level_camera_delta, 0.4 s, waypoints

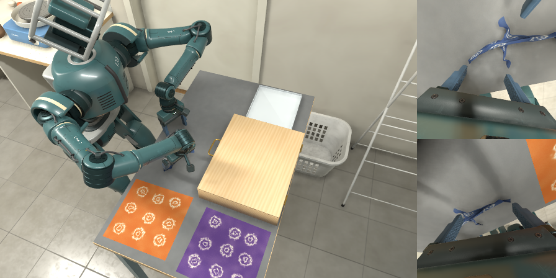R -174 1043 706, -24 93 28, -76 0 -65, 110. L -189 1044 862, 8 99 -8, -73 1 -68, 83. Base. Camera 1091, -4 79 61, 100 5 0

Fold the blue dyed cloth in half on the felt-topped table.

R508510523505498503500 L513510482495489494501 B500500500
